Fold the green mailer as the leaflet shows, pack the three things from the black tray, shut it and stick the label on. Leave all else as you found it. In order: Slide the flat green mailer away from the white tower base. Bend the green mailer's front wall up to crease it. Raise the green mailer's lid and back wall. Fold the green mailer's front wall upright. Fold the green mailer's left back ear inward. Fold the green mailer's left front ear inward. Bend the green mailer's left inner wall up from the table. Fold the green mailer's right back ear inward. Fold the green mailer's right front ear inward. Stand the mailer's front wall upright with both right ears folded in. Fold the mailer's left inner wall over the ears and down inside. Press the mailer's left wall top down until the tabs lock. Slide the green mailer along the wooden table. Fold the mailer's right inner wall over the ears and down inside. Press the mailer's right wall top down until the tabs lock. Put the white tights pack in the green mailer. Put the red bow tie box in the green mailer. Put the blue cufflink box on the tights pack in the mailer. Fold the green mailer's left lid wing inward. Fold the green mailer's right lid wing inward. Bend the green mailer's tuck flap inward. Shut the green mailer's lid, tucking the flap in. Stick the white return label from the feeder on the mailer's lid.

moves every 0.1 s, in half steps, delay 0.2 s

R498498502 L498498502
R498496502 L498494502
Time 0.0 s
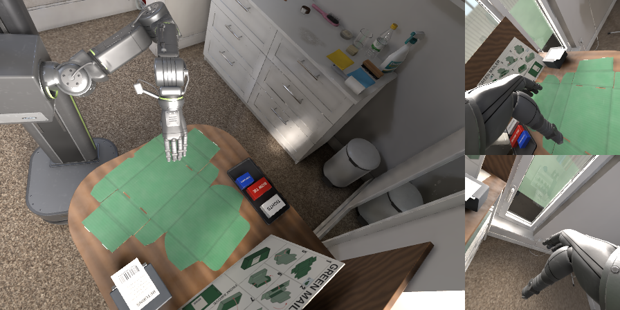C559 R391667271500600500522500403081t513490603i518589604m503590605r489590602l476588586e313618315 L489664348499600500477500597081t513510603i518411604m503410605r489410602l476412586e470639441

R498486502e502488500 L498486502e500488498
R498472502e502474500 L498472502e500474500
R498456502e502458500 L498456502e500458498
R498442502e502450500 L496442501e502450498
R498436502e502446500 L496434501e503444496
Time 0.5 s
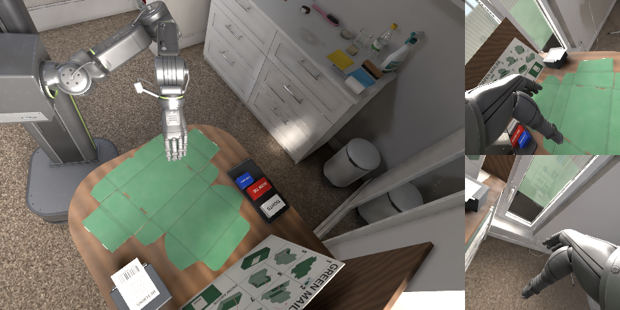C559 R391664271500600500522500403081t513490603i518589604m503590605r489590602l476588586e313615315 L489662348499600500477499597081t513510603i518411604m503410605r489410602l476412586e470635441

R498436502e500444500 L498436502e502444498
R498438502e500444500 L498436502e502442498
R498440502e500442500 L498440502e500444498
R498444502e500444500 L498444502e500444500
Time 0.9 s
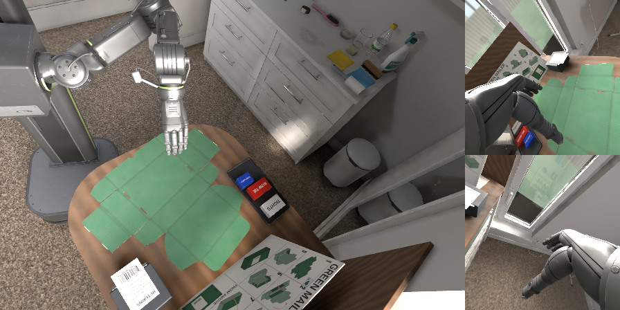C559 R391655271500600500522500403081t513490603i518589604m503590605r489590602l476588586e313606315 L489652348499600500477499597081t513510603i518411604m503410605r489410602l476412586e470627441

R496444501e500444500 L498444502e500444500
R496444501e500444498 L498444502e500444500
R498440502e500442500 L498440502e500442498
R498442502e502444498 L498440502e500444498
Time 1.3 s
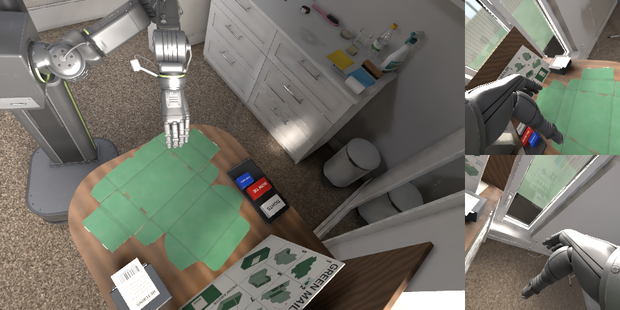C559 R391646271500600500522500403081t513490603i518589604m503590605r489590602l476588586e313597315 L489643348499600500477499597081t513510603i518411604m503410605r489410602l476412586e470617441

R497442504e502444500 L498440502e500444498
R498444502e500446500 L498444502e500446498
R498444502e500446500 L496446501e500446500
R498446502e500446498 L496446501e500446500
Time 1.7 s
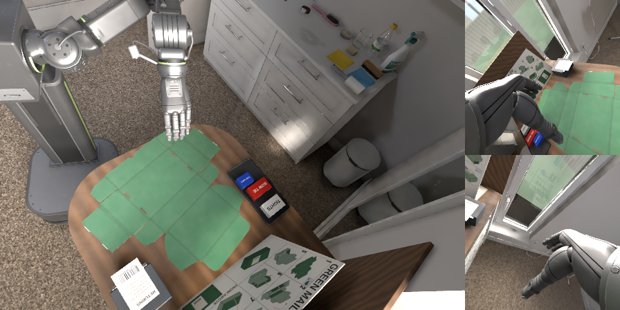C559 R391636271500600500522500403081t513490603i518589604m503590605r489590602l476588586e313588316 L489634348499600500477499597081t513510603i518411604m503410605r489410602l476412586e470608441

R498452502e500446498 L496452501e500446502
R496464501e501454496 L498462502e500454502
R496478501
hold
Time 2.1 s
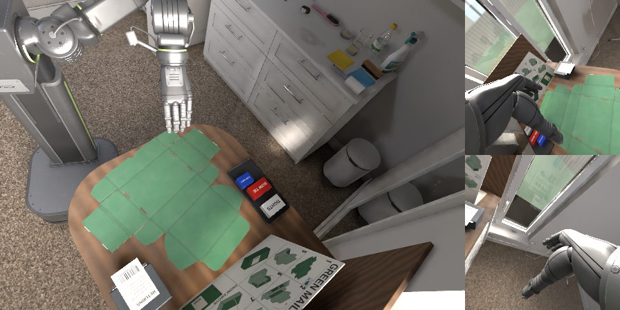C559 R391628271500600500522500403081t513490603i518589604m503590605r489590602l476588586e313579315 L489626347499600500477500597081t513510603i518411604m503410605r489410602l476412586e470600441

hold
hold
hold
B499502507
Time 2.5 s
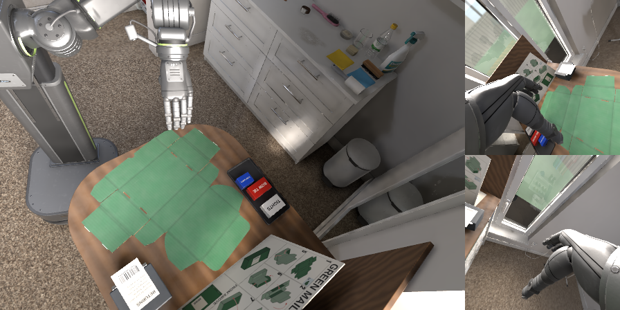C559 R391627271500600500522500403081t513490603i518589604m503590605r489590602l476588586e313578315 L489624347499600500477499597081t513510603i518411604m503410605r489410602l476412586e470598441

R497498504 B497505518
B495508532
B493511544
B491514555
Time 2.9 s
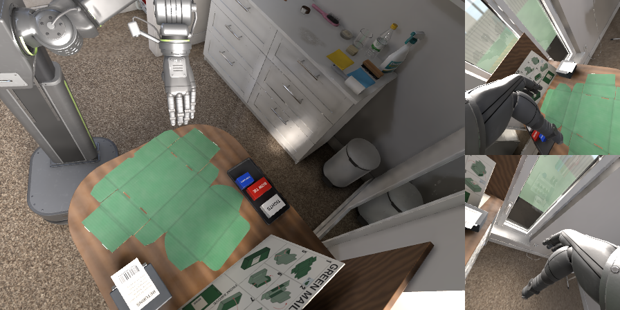C559 R399627273500600500527500404081t513490603i518589604m503590605r489590602l476588586e318578315 L492624355500600501472499596081t513510603i518411604m503410605r489410602l476412586e470598448

B489517563
B488519571
B487519576
B487520578
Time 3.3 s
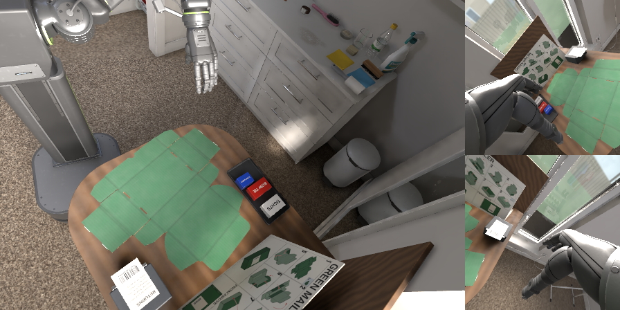C559 R427627289500600500544500410081t513490603i518589604m503590605r489590602l476588586e340577315 L505624386499600500455499590081t513510603i518411604m503410605r489410602l476412586e465598473

B487520578
L494496501 B487519576
B488518571
B489516564
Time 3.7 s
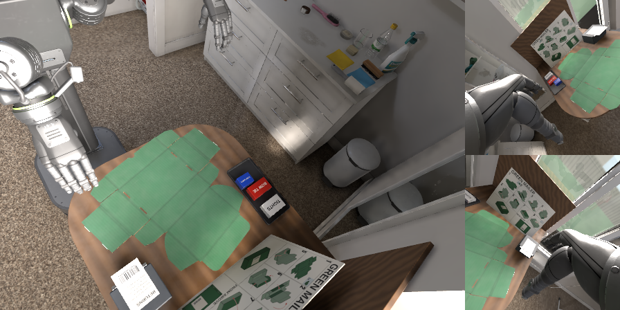C559 R458627315500600500563500423081t513490603i518589604m503590605r489590602l476588586e367578320 L511624427499600500436500577081t513510603i518411604m503410605r489410602l476412586e453598503

B491514555
B493512545
B495509533
B497505520
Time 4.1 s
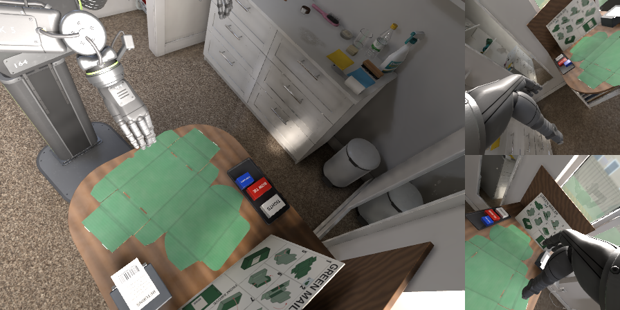C559 R476626339500600500575500434081t513490603i518589604m503590605r489590602l476588586e386578328 L510624458499600500424500565081t513510603i518411604m503410605r489410602l476412586e440598522

hold
hold
hold
hold
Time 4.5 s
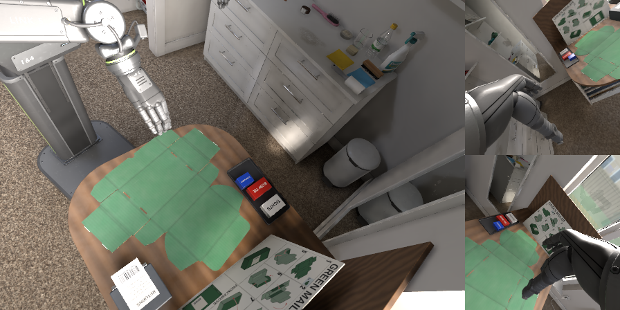C559 R479627343500600500578500437081t513490603i518589604m503590605r489590602l476588586e389578330 L509624464499600500422500563081t513510603i518411604m503410605r489410602l476412586e437598526

hold
hold
hold
hold
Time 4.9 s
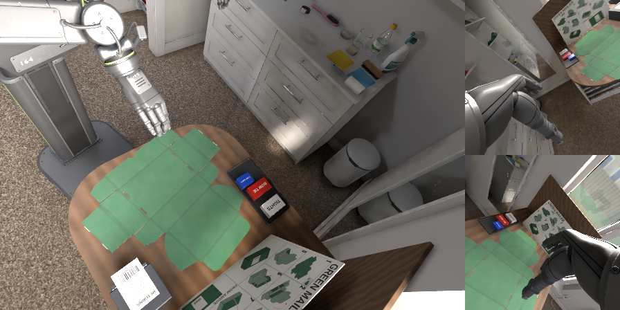C559 R479626344500600500578500437081t513490603i518589604m503590605r489590602l476588586e390578330 L509624464499600500422499563081t513510603i518411604m503410605r489410602l476412586e436598526

R490542488499498492500t500501500i500499500m500499500r500499500l500499500 L490522462500512500500
R483584483501496484500t500506501i500494501m500493500r500493500l500495503 L487546427500524500500
R476618475500494480500t500511501i500488501m500488500r500488500l500492504 L482566395500534500500
R472632473502492478500t500515501i500486501m500488500r500488500e478540449 L480574383498536500500
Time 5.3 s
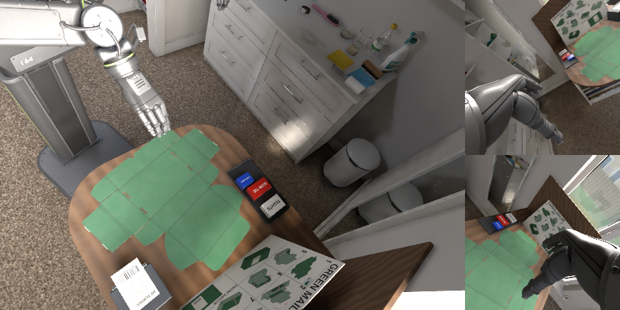C559 R478631342503600499578497437081t513492604i518587605m503588605r490588602l476586587e388579328 L508627460499600500425500566081t513510603i518411604m503410605r489410602l476412586e439599526

R470636472502492476500t500513500i500488500m500488500r500488500l501493503 L479576378498538500500
R470636474502492476500t500512500i500489500m500488500r500488500l501492502 L478576380498538500500
R470636476502492476500t500512500i500489500m500488500r500488500l500488502 L478576382498538500500
R472636477502492476500t500512500i500488500m500488500r500488500l500486501e496590442 L478576380498538500500
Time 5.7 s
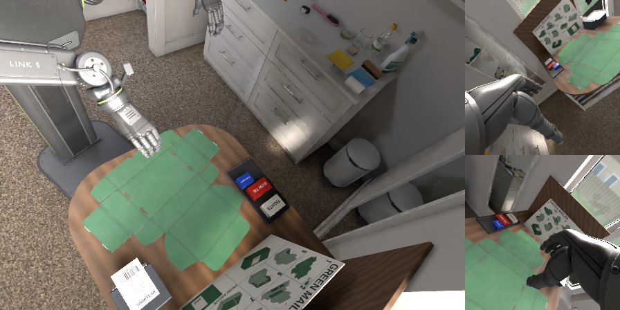C559 R475653338516599500579487440050t513508605i518570606m503572605r490572602l477576591e385586319 L505639441499600500440499580081t513510603i518411604m503410605r489410602l476412586e452604522

R472636477502492476500t500504500i500498500m500499500r500495500l500492500e492608440 L478578380496540499500
R472636477501492474500t501515497i500493498m500496499r500495500l500493500e483636436 L480578383496538499500e625698414
R469636482501490472500t500502500i500497500m500496500l500499500 L480576383496536499500e605696399
R463632491499490469500t500506498i500494499m500497499l500498500 L478574380496536499500e585652387
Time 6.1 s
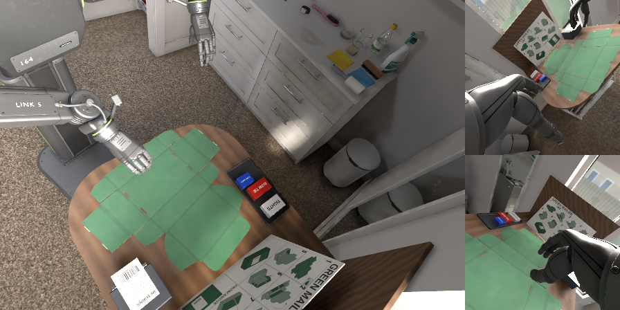C559 R471675334528596502579477444031t513519604i518561605m503564605r490561602l477563592e384603310 L502652422499600500459500591081t513510603i518411604m503410605r489410602l476412586e472623513

R455618514498488463500t501516495i500489498m500494499 L477572376498538498500e568598390
R446600539497486457500t500500501i500499500m500499500 L475574376498540498500e555568394
R441574569496484453500t500493502i500504501e453648488 L477574378498540498500e549548397
R440552587497482451500e449648499 L476576380498538498500e539548393
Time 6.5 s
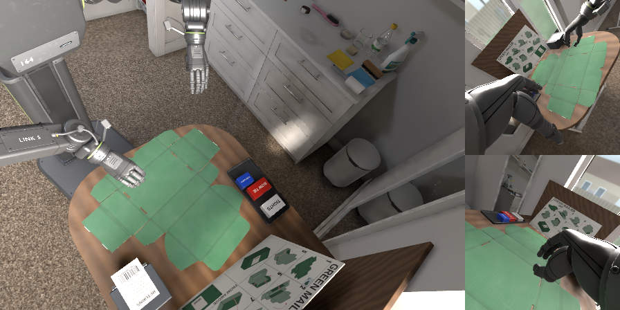C559 R466695335545589503577463449010t513532602i518552604m503557604r490559602l477561592e379626303 L499664403499600499478501598081t513510603i518411604m503410605r489410602l476412586e484644496

R438534599497482451500e441650510 L478576380498538498500e532552390
R439524603497482451500e439646522 L480578381498538498500
R439520605497482451500e441640534 L480576381498538500500
R441520605497482451500e439636546 L480578383498538500500
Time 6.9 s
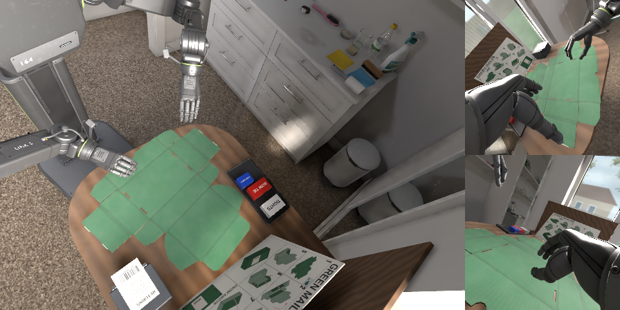C559 R457702350566575506570442457025t513520604i518558605m503559605r490559602l477561592e370650304 L496676384499600499500501600081t513510603i518411604m503410605r489410602l476412586e489652479

R441522605495482450500e437630558 L480578383498538500500
R443526602495484450500e444618563 L480578383498538498500
R452540589494486454500e456604567 L480578383496538497500
R465556573493486460500e465592571 L480578383496538497500
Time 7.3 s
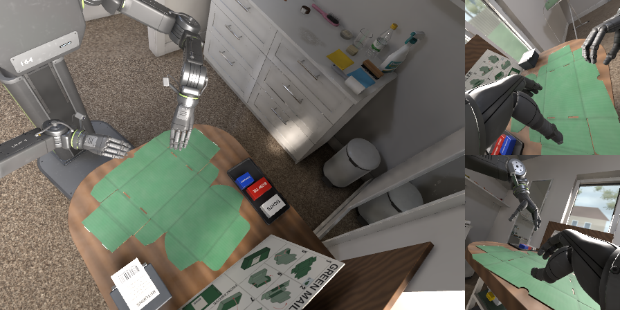C559 R449705366582556511556425465026t513520604i518558605m503559605r490559602l477561592e361670312 L493689365498600499521501598081t513510603i518411604m503410605r489410602l476412586e490660459

R480572553491488468500e480576568 L482578383498538500500
R491576537490490474500e489562561 L482578381498538500500
R496558522e496540544 L484578381498536500500
R498532512495496491500 L483574387496534497500
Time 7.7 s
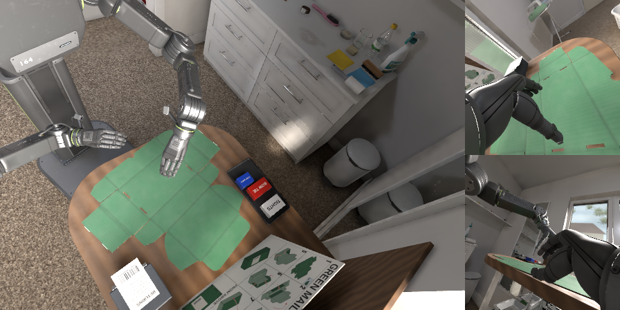C559 R445714376591539515542414471026t513520604i518558605m503559605r490559602l477561592e357684322 L490701346498600499542502591081t513510603i518411604m503410605r489410602l476412586e485664438

L488554421496524497500
L491530458498514498500
R500500502
hold
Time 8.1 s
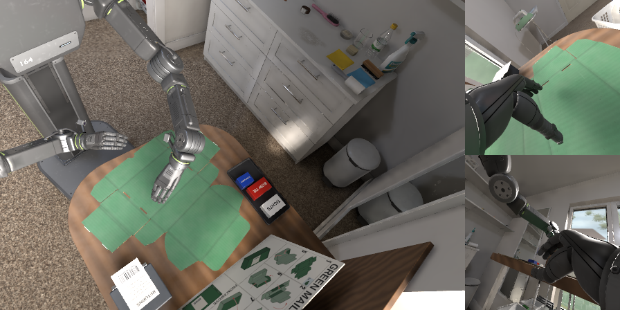C559 R445718377592536516539412474026t513520604i518558605m503559605r490559602l477561592e357686326 L487711331498600498556502583081t513510603i518411604m503410605r489410602l476412586e477662419

hold
L502498502
hold
R502498498 L501510504
R507500497 L505530507
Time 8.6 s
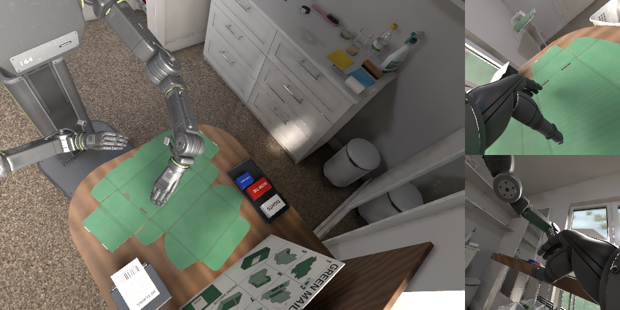C559 R445719377592536516539412474026t513520604i518558605m503559605r490559602l477561592e357686326 L487711331499600498556502583081t513510603i518411604m503410605r489410602l476412586e476662418

R511500494 L505544509
R516500493 L505542507
R516500493 L494532511
R516498493 L478518519
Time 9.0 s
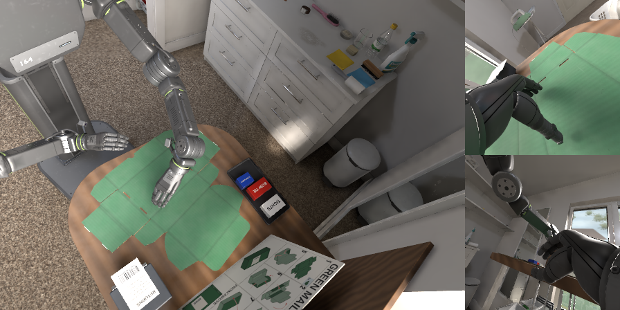C559 R447719376592536516539412474026t513520604i518558605m503559605r490559602l477561592e357686325 L488717331498600498556502583081t513510603i518411604m503410605r489410602l476412586e475663417

R513498496 L464508530
L455506539500500500500
L450506542t503499501
L448506542t504499501m502502501
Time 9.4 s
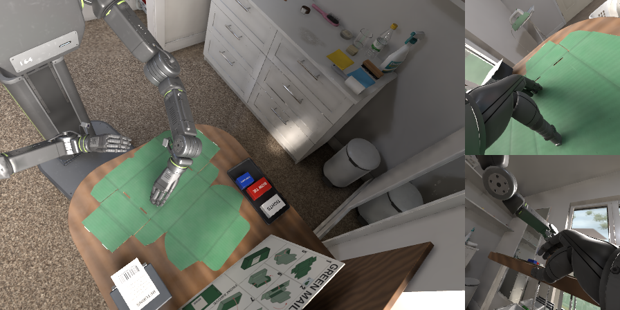C559 R449719375592536516539412474026t513520604i518558605m503559605r490559602l477561592e359686325 L484718334499600497556503583081t510511603i518411604m502408605r489410602l476412586e476667423

L448506542t505498501m502503501
L448506542t506498501
L448506542m502504501
L450506542t506497501e508514548
